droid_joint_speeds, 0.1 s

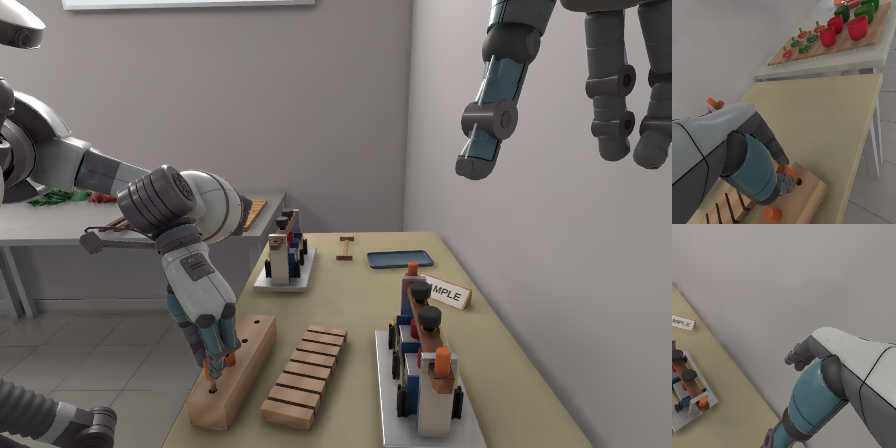R joints 23 110 19 91 106 -64 8, 680 -611 430, 0 0 -100, 100 0 0, 119, tips 21 -14 152, 30 130 154, 6 130 155. L joints 94 2 -79 120 43 -86 47, 427 -313 105, 0 0 -100, -49 87 0, 1, tips 21 -43 153, 24 -75 154, 9 -54 85. Torso joints 404. Base. Camera 446 -784 461, 35 88 -32, 93 -37 -2

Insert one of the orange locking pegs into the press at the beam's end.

[0.00, 0.00, 0.00, 0.00, 0.00, 0.00, 0.00, 0.00, 0.000, 0.000, 0.000, 0.000, 0.000, 0.000, 0.000, 0.000, 0.000, 0.12, 0.05, 0.24, 0.11, 0.19, -0.20, 0.04, 1.00, 0.000, 0.000, 0.000, 0.000, 0.000, 0.000, 0.000, -0.001, -0.020, 0.000, 0.000, 0.000, 0.00]
